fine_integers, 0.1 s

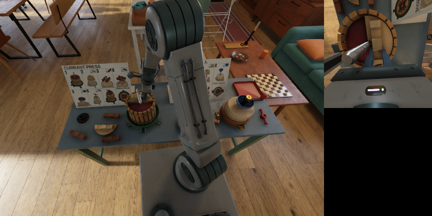R 496 169 203, 2 21 -98, 100 -7 1, 24. Base. Head -8 57. Camera -7 140 819, 54 -8 -84, -15 -99 0
49561,16934,20325,-21895,-20406,-2362,2354,0,0,0,-1466,9891

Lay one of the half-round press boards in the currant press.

49566,16945,20313,-21890,-20414,-2375,3355,7,0,1,-1462,9890
